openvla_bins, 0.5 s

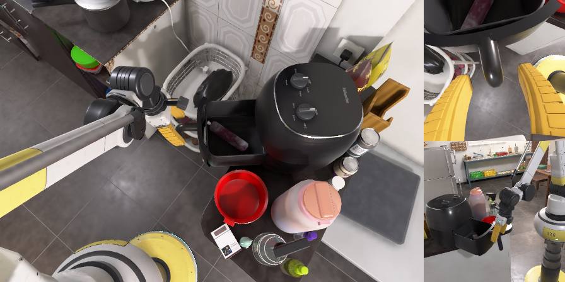R -96 -37 807, 29 34 90, 5 93 -37, 71. Camera 862, 2 -37 -93

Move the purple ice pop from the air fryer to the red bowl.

185 107 84 126 91 143 162
